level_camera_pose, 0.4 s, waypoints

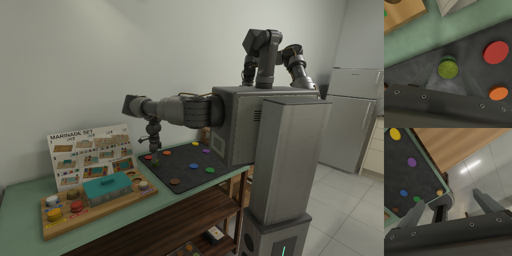R 377 223 1310, 0 100 0, 95 0 31, 110. L -225 568 1122, 0 100 0, -5 0 100, 66. Base. Camera 1402, 1 30 95, 100 -3 0
R594556577500600500595500531110 L444642530500600500495500600066 B500500500

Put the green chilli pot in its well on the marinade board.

L444647531500600500494500600066
